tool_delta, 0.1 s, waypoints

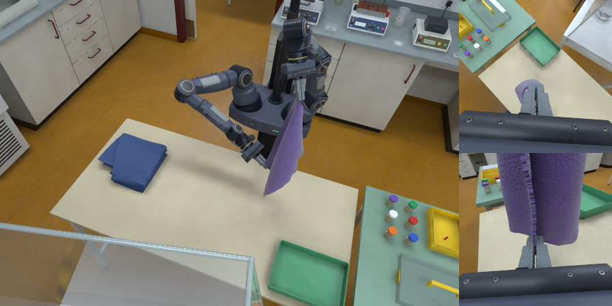R 236 1234 938, 71 38 -60, -65 0 -76, 3. L 285 738 872, 19 85 -49, -93 0 -37, 2. Base. Camera 1410, 4 77 63, 100 -5 0

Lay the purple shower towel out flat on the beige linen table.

R499499500501499500497 L499500500500500501498 B500500500
